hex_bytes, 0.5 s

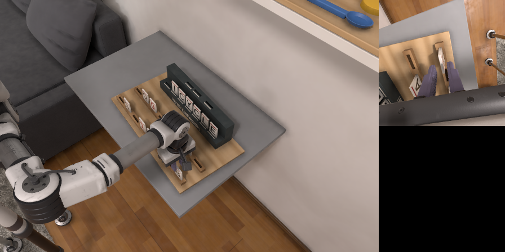R -40 881 487, 0 100 0, -82 0 -58, 21. Base. Camera 987, 0 81 59, 100 0 0

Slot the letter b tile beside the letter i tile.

7F48018D97E37FF81CCFA800800800
